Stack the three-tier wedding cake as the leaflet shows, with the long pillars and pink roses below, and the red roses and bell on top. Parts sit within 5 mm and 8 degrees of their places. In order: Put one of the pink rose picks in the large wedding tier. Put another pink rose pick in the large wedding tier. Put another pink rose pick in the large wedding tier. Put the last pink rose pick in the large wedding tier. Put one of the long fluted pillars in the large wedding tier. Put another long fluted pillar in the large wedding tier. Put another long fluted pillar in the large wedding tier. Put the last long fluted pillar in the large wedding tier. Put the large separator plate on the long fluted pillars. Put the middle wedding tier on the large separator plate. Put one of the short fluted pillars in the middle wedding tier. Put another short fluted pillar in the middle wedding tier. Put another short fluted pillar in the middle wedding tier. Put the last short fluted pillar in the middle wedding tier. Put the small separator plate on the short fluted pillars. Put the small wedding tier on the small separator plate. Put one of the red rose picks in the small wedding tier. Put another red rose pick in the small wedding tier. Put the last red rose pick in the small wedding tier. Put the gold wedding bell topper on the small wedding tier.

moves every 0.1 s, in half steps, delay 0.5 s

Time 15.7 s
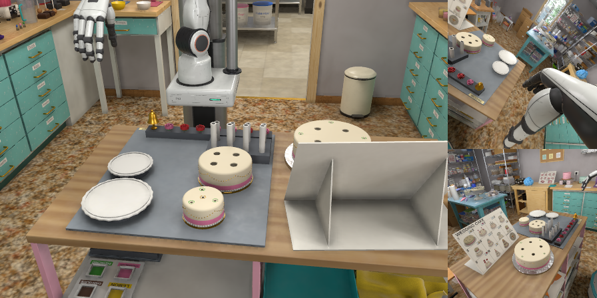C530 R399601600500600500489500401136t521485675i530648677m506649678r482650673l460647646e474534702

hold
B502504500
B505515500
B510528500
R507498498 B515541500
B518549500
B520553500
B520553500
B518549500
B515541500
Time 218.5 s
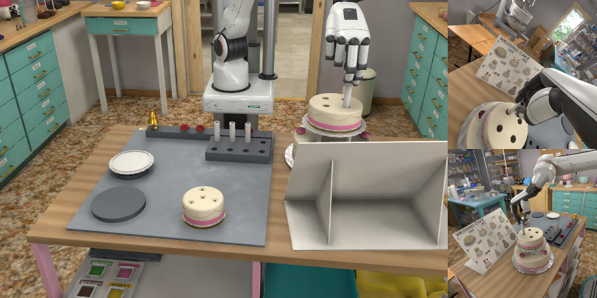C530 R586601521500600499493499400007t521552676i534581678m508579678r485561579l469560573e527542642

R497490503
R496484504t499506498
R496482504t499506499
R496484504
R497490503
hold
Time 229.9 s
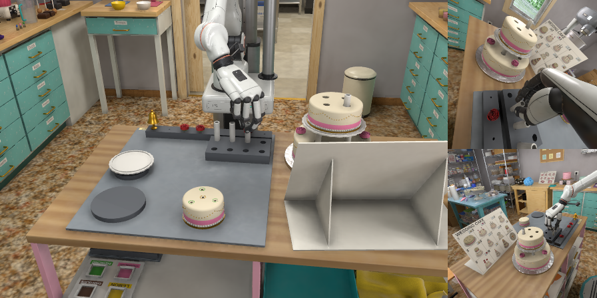C530 R517648545500600500569500428007t522553676i534583677m509580678r486557589l470557580e503535655

R501444501
R506422500r499502498l500501498
R517410499t499506498m500496498
R534408496t499507498i499496499
R549416494503502500500t499508498m500495498r500501499
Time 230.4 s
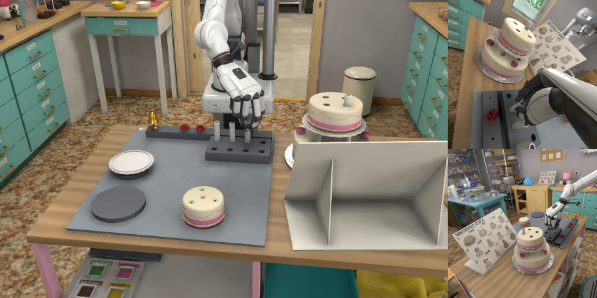C530 R517646545500600500569500428007t522553676i534583677m509580678r486558583l470558575e503535657

R565426491
R575432490
R577438489499500499500
R579438488499502499500
R579438491
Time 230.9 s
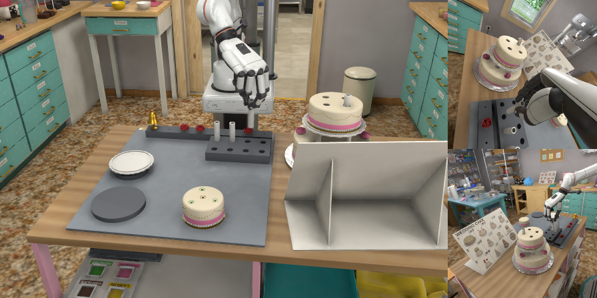C530 R521625544500600499569500427007t522553676i534582677m509580678r486560580l469560573e504534664

R579438491
R579442491499502499500
R583446489
R587458488
R593470487
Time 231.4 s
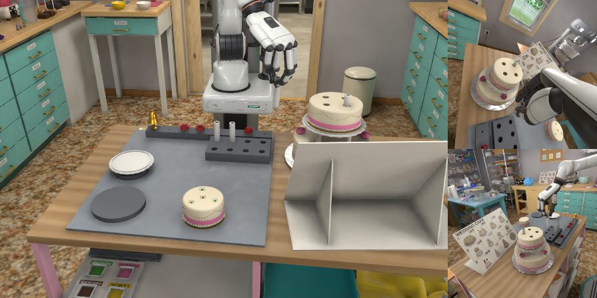C530 R541607541499600500567501426007t522553676i534582678m509580678r486561580l469560572e506534664

R594484489499502499500
R589496489
R573510491
R552520493
R527526497
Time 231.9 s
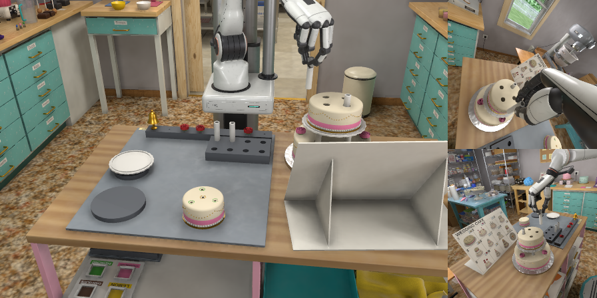C530 R564592538499600501566501425007t522553676i534582678m509580678r486561580l469560572e510535658

R507526501
R500516503
R497504503
hold
hold
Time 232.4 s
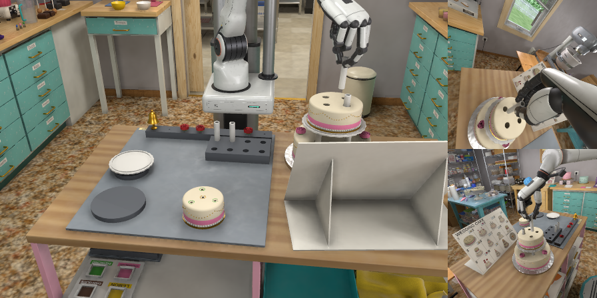C530 R586593535499600501566501425007t522553676i534582678m509580678r486561580l469560572e517538649

hold
hold
hold
hold
hold
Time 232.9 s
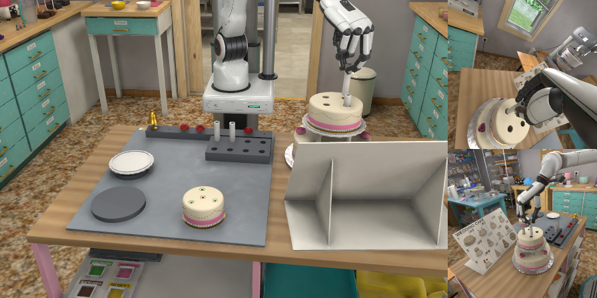C530 R588597535500600500566500425007t522553676i534582678m509580678r486561580l469560572e518538649

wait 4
R499502501
R500506500499502499500
R500508500
R499508501
R497508503
R497506503
R499506501
R499508501
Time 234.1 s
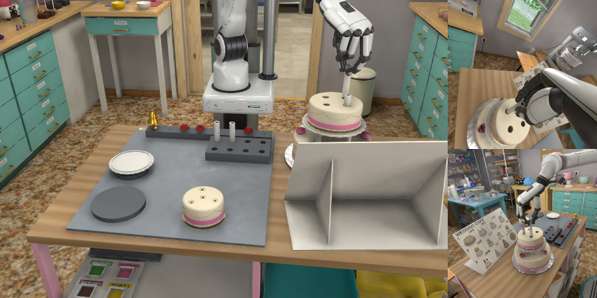C530 R588598534500600500565500424007t522553676i534582678m509580678r486561580l469560572e518538650

R497508503
R497504503
Rt498508497
hold
hold
